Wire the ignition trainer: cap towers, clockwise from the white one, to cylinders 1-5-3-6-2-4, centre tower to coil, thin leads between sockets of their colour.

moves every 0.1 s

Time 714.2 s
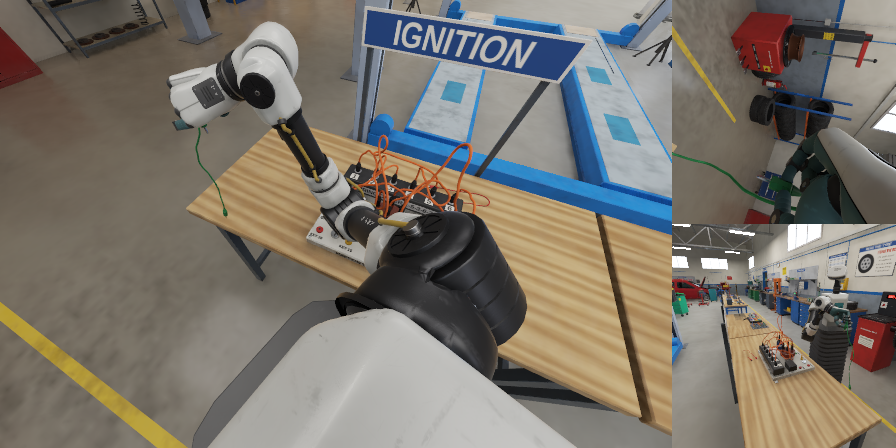C556 R430566359441555559430500429002t517534606i518557608m506545562r490543556l478542551e507605329 E450555

hold
B494502499
B482506498
B468511497
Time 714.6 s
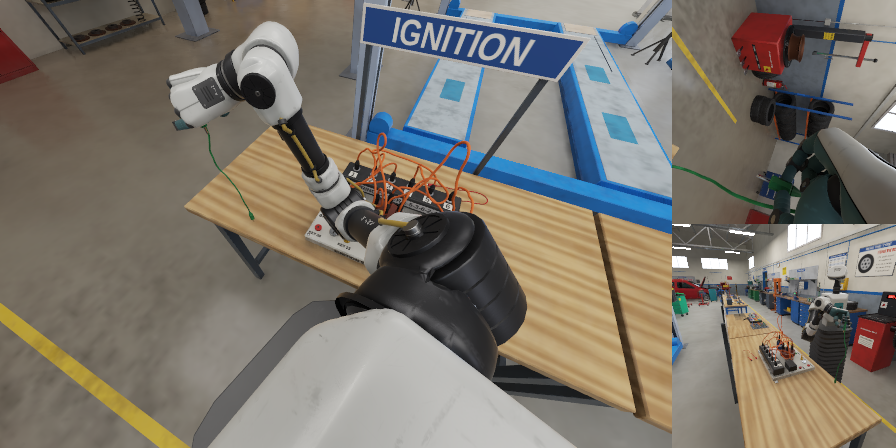C556 R431567358441556558430500429002t517534606i518557608m506545562r490543556l478542551e508605328 E450555

R504495491 B457515496
B449518494
B443519494
B442520494
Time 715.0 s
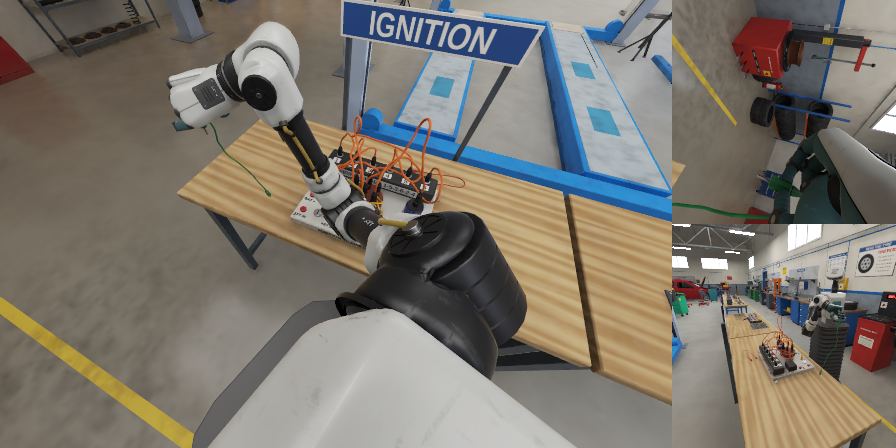C556 R431565358441555559430500429002t517534606i518557608m506545562r490543556l478542551e505605332 E450555

B444519494
B450517494
B458514495
B470510497
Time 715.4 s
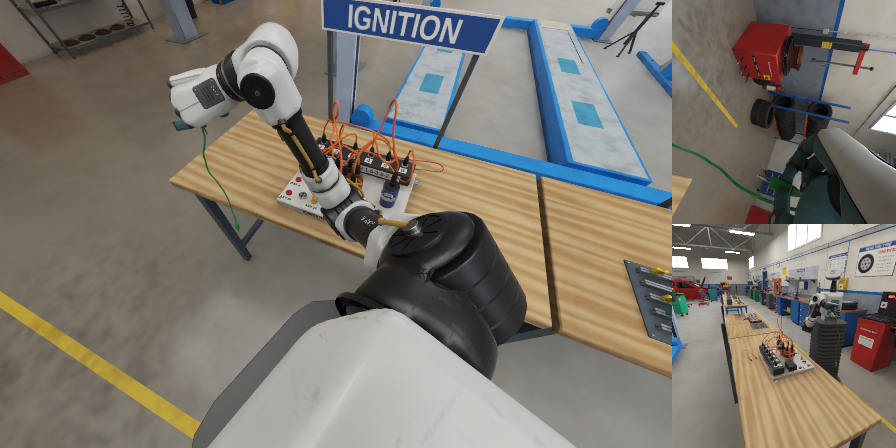C556 R430565359441555559430500429002t517534606i518557608m506545562r490543556l478542551e506605330 E450555

B484506498
B493502498
B491499495
B481497490
